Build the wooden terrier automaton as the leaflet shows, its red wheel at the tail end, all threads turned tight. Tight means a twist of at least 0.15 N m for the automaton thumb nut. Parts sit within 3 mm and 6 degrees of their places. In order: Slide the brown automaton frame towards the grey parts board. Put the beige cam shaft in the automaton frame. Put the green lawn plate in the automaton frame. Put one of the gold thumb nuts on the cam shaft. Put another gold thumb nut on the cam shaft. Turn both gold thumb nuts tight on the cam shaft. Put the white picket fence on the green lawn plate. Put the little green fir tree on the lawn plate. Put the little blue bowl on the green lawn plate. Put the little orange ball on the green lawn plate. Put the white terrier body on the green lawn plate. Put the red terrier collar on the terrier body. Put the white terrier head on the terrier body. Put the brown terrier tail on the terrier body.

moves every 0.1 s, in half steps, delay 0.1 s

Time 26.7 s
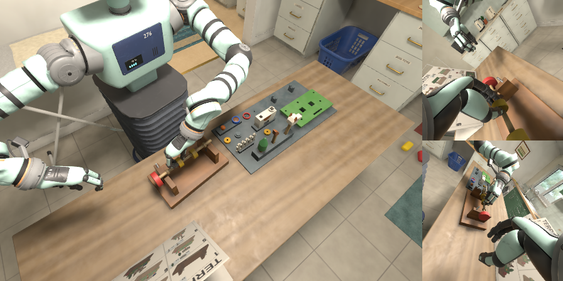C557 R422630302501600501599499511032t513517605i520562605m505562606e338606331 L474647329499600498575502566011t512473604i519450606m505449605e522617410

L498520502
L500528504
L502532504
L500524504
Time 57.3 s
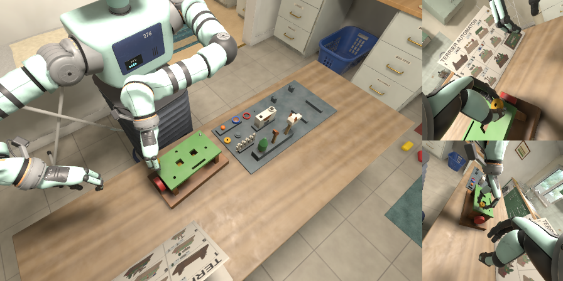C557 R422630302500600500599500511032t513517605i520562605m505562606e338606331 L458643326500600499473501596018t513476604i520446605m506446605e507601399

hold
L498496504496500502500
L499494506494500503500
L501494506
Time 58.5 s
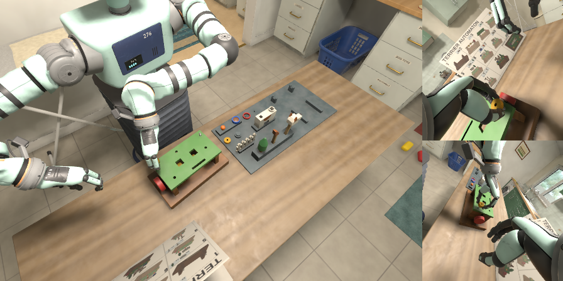C557 R422630302501600501599499511032t513517605i520562605m505562606e338606331 L457643326499600496472504596018t513476604i520446605m506446605e509602400

L500506502
L500508502
L500506504
L500502504
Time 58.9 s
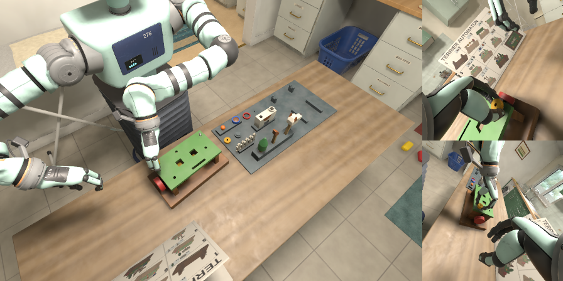C557 R422630302501600501599499511032t513517605i520562605m505562606e338606331 L457645326499600496472504596018t513476604i520446605m506446605e509603400

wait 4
L500496504
L501496506
hold
hold
L500496504500502500500t501493498i500505498m499505498
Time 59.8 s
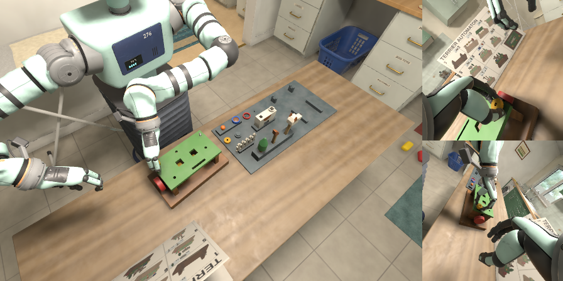C557 R422630302501600501599499511032t513517605i520562605m505562606e338606331 L457646326499600496472504596018t513476604i520446606m506445605e509603400

Lt500497500i500502500m500502500
Lt500501500i500499500m500499500
L500494504t500501500i499498500
L500478504t500502500i499498500m500498500
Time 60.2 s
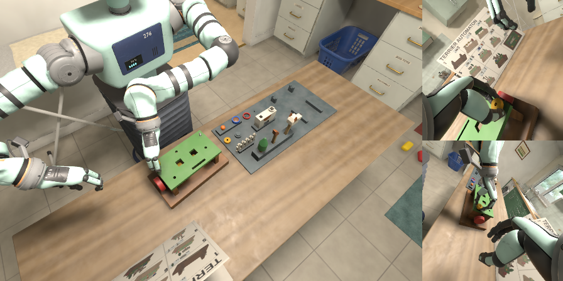C557 R422630302501600501599499511032t513517605i520562605m505562606e338606331 L457646326499600496473504596020t513477604i520445606m505444606e509603400

L503460506500498500500t500502500i500498500m500498500
L522450518500494500500t500506500i500493500m500494500
L545448532500492500500t500506500m500494500
L565468544502492500500
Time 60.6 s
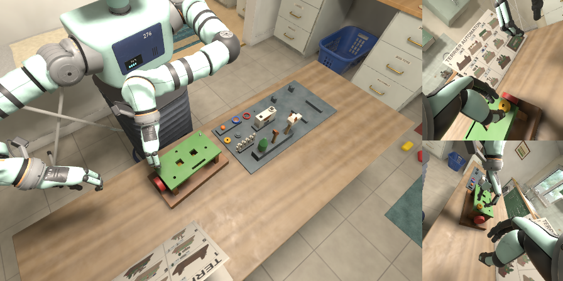C557 R422630302501600501599499511032t513517605i520562605m505562606e338606331 L461638329499600496470504595028t513480604i520440606m506440606e514597402

L578488553502490500500t500503500
L584500556502488500500
L584506556504488500500
L582508556504490500500
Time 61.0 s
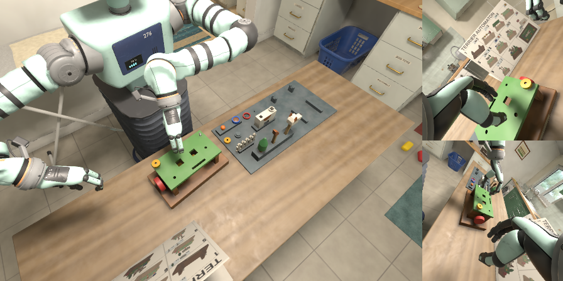C557 R422630302501600501599499511032t513517605i520562605m505562606e338606331 L478636340499600496463503593035t513484604i520437606m506437606e528596414

L582512556504490500500
L580518554502488500500e550518563
L580522554502488500500e547524566
L578532553504490500500
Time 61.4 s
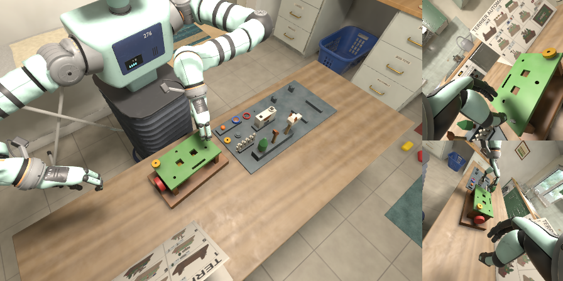C557 R422630302501600501599499511032t513517605i520562605m505562606e338606331 L496639352500600497455502589035t513484604i520437606m506437606e540600429

L573544549504490500500
L562556542502488500500
L548564534502488500500
L528560521502492500500
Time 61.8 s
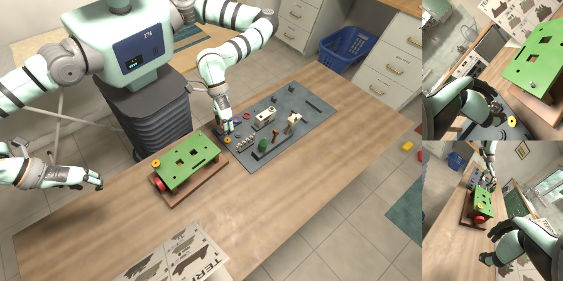C557 R422630302501600500599499511032t513517605i520562605m505562606e338607331 L511651361499600499448500585035t513484604i520437606m506437606e546607441

L513548513502494500500
L505524506
L500504502
hold
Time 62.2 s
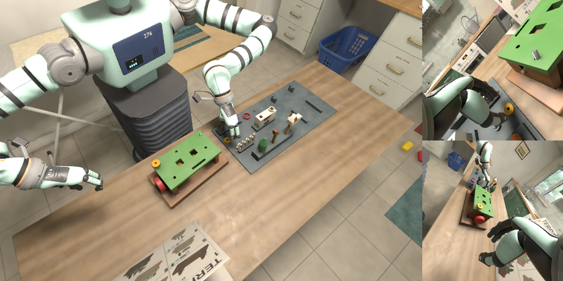C557 R422630302501600501599499511032t513517605i520562605m505562606e338607331 L513659363499600500445499583035t513484604i520437606m506437606e546611443

hold
L500516502498500498500
L500534502
L500538502
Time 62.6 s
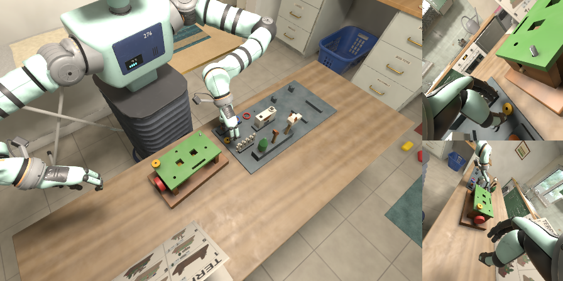C557 R422630302501600501599499511032t513517605i520562605m505562606e338607331 L513664363500600500445500583035t513484604i520437606m506437606e546614443

L500532502
L500526502
L500520504
L498510504
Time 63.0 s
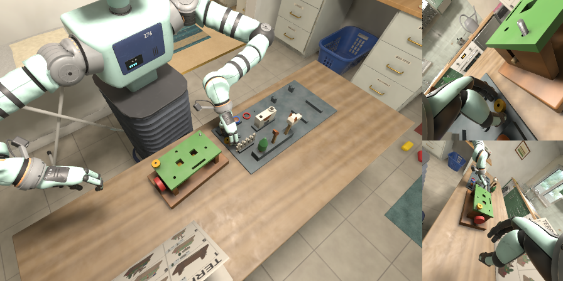C557 R422630302501600501599499511032t513517605i520562605m505562606e338607331 L514670363500600500445500583035t513484604i520437606m506437606e545619443

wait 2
Lt500497500i500504499m500504499
Lt500495500i500506499m500506499
Li500506500
Lt500496500i500504500m500505500
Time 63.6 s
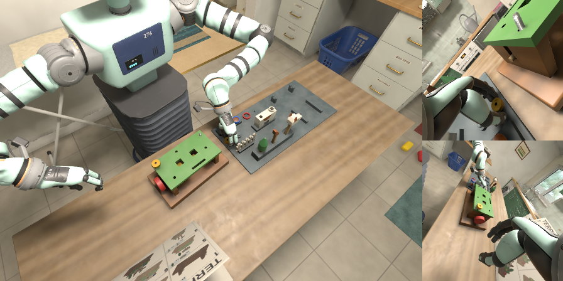C557 R422630302501600501599499511032t513517605i520562605m505562606e338607331 L513671363500600500445501583028t513481604i520441605m506441605e545619443

Lt500496500i500504500m500504500
Li500504500m500504500
Lt499500500i501500500m499500500
Lt501486496i499506498m499506498
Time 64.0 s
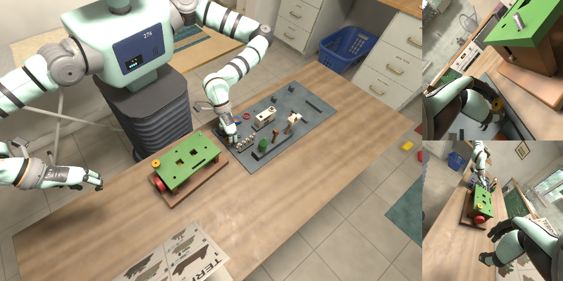C557 R422630302501600501599499511032t513517605i520562605m505562606e338607331 L513671363500600500445501583021t513478605i520445605m506445605e545619443

Lt503472488i498513495m499512494
Lt504467485i498516494m500516493
Lt503472487m500515493
Lt502473488m500516493
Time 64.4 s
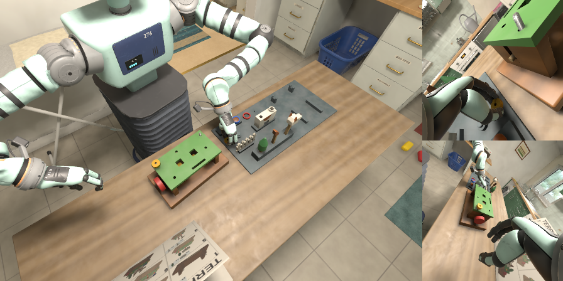C557 R422630302501600501599499511032t513517605i520562605m505562606e338607331 L513671363500600500445501583016t514474603i520446605m505445605e545619443

R503496506 L500492502t502475490i497514496m499515494
R522494520500502500500 L500472502t502479492i497511496m499512495
R546492536 L498450502t502482494i498508497m499510496
R565490550 L486424497500498500500t501487496i499506498m499507497
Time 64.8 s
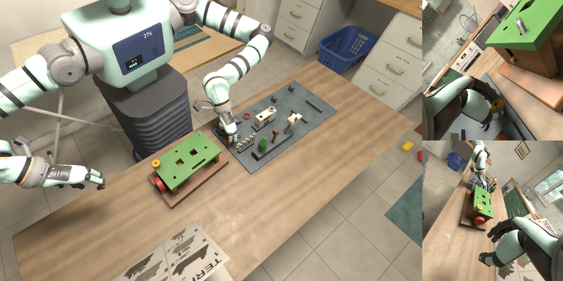C557 R426630304500600501600500510032t513517605i520562605m505562606e340604329 L513667363500600499445501583016t513475604i520447605m506446605e546616443

R580490558500502500500e543478466 L471406491t501490497i499505499m499506498
R586494562500504498500e560506458 L450408485500496500500t501491498i499504499m499505498
R586500562500504498500 L436416480t501492498
R582514560 L423424475500496498500t501490497i499505498m500506497
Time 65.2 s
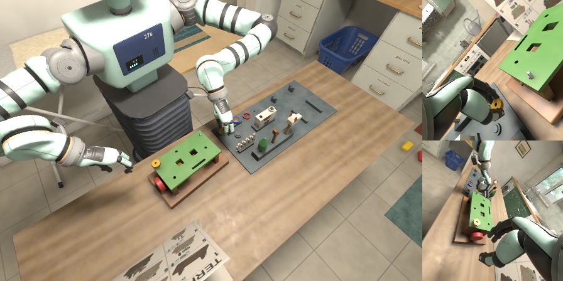C557 R443629317499600500600501508032t513517605i520562605m505562606e352603321 L505648360500600499443501582018t513476604i520446605m505446605e543602432

R576530557500502498500 L419440476t501487496i499506498m500507497
R550540539 L440478484500498500500t501485495i499507498
R526540524498502498500 L465512491t501481494i499508498m500509497
R511524513 L484516498t501480493i499509497m500510496
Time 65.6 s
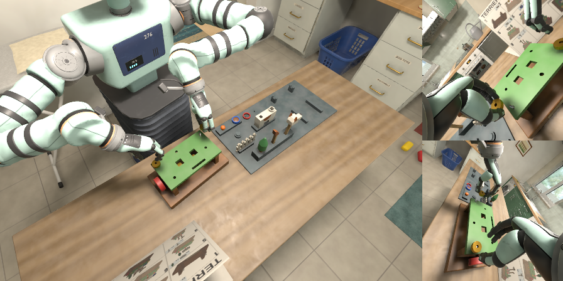C557 R456637326499600500600501506032t513517605i520562605m505562606e364611316 L491640355501600500441501581017t513476604i520447605m505446604e535595421

R503506506500500498500 Lt501479493i499510497m500511496
R500498504 L500498504498500500500t501481493
Lt501482494i498509498m500510496
Lt501485495i498507498m499508497
